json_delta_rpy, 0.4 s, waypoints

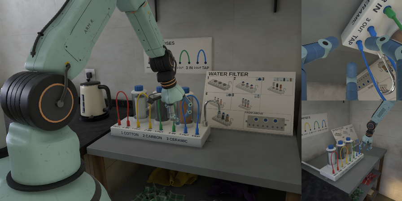R 555 86 147, 33 -2 -95, 88 37 29, 43, tips 0 -30 147, 25 15 146, -26 15 147. Base. Camera -201 -546 495, 66 70 -27, 71 -70 -6

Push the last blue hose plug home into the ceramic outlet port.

{"arm": {"position": {"x": -61.2, "y": -13.5, "z": 26.4}, "rotation": {"roll": -4.5, "pitch": 9.3, "yaw": 30.4}, "grip": 0.31, "thumb": {"thumb_x": 0.0, "thumb_y": -0.4, "thumb_z": 0.1}, "index": {"index_x": 0.4, "index_y": 0.2, "index_z": -0.3}, "middle": {"middle_x": 0.1, "middle_y": -0.1, "middle_z": 0.0}}, "base": {"forward": 0.5, "left": 0.2, "turn_left": 0.0}}
